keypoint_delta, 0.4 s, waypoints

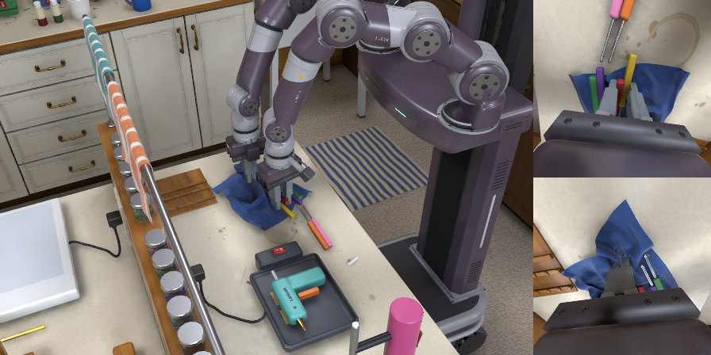R -86 965 1157, 1 100 -3, 93 0 38, 2. L -8 964 1059, 0 100 -1, -83 0 -55, 21. Base. Camera 1780, -3 64 77, 100 4 0

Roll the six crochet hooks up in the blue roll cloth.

R498500505507500501498500497 L499501500508500503497499496 B500500500
